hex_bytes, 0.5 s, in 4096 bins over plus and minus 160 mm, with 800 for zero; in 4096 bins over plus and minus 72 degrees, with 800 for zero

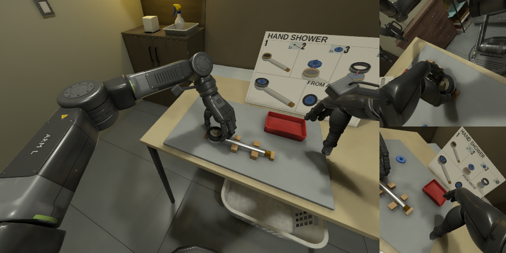R 319 290 250, 0 100 0, 24 0 97, 96, tips 15 -12 123, 21 106 124, 4 106 125, -13 107 122, -28 104 102. L 73 381 341, -1 100 -1, -67 0 75, 52, tips 15 -15 124, 22 -83 125, 4 -82 125, -12 -77 122, -27 -79 110. Base. Camera 430, -3 71 70, 100 5 0

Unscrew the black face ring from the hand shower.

8047FE7FE8008008000008008008008008008008008008008008008008008008007FE7FE7FF8057FF25E9D97F988E83C8047998177F77D6809800800800800800800800800800
